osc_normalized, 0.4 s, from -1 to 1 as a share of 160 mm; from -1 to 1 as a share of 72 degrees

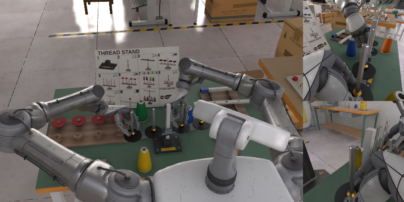R 561 -21 123, -49 -20 -85, -38 93 0, 14, tips 15 29 134, 17 72 135, 7 47 80, -11 44 71. L 546 187 123, -48 -40 -78, -64 77 0, 17, tips 15 -28 134, 16 -76 136, 7 -47 80, -11 -43 71. Base. Camera -358 210 1028, 76 -9 -64, -12 -99 -1

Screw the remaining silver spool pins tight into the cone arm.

[0.007, -0.001, -0.004, 0.002, 0.001, 0.043, 0.73, 0.000, 0.000, 0.000, 0.000, 0.000, 0.000, 0.000, 0.000, 0.000, 0.000, 0.000, 0.000, -0.011, 0.004, -0.002, 0.002, -0.005, 0.045, 0.69, 0.001, -0.010, 0.002, 0.000, 0.000, 0.000, 0.000, 0.000, 0.000, 0.000, 0.000, 0.000, 0.000, 0.000, 0.000]
